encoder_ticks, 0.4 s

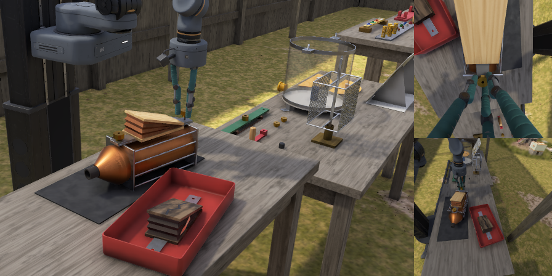R joints 8 5 25 137 -4 22 -130, 468 -76 152, -1 1 -100, -94 -35 0, 25. Torso joints 839. Base. Camera 994 -1246 638, -33 85 -40, 92 39 6
2133,2108,2334,3602,2000,2295,571,25,839,0,0,2048

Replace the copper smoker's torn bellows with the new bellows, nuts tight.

2133,2110,2356,3605,2009,2265,576,16,839,0,0,2048
